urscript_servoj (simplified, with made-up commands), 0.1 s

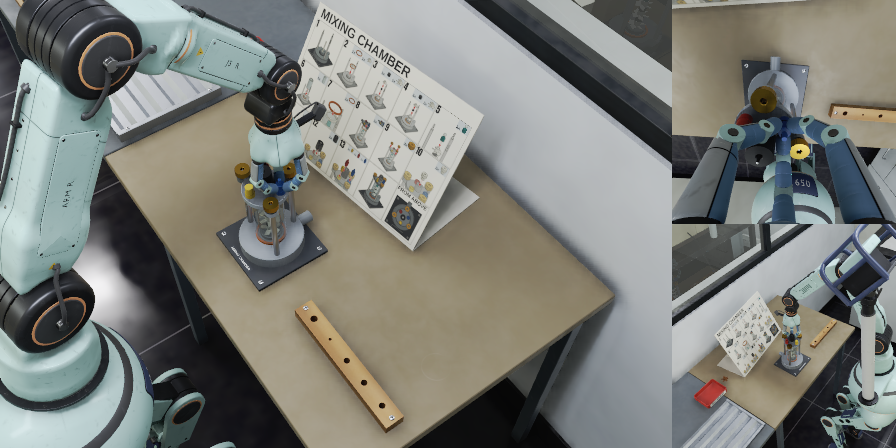R joints -11 12 116 -3 43 128, 393 80 194, 0 0 -100, -43 -90 0, 9, tips 0 -11 146, 10 6 146, -12 6 146. Torso joints 219. Base. Camera -9 -684 1235, 33 49 -81, 82 -57 -1
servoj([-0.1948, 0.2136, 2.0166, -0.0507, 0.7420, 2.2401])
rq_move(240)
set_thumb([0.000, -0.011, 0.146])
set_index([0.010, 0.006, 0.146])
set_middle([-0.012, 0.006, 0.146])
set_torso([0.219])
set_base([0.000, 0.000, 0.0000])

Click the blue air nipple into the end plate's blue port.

servoj([-0.1951, 0.2083, 2.0154, -0.0504, 0.7475, 2.2397])
rq_move(248)
set_thumb([0.000, -0.012, 0.146])
set_index([0.011, 0.006, 0.146])
set_middle([-0.013, 0.006, 0.146])
set_base([0.000, 0.000, 0.0002])
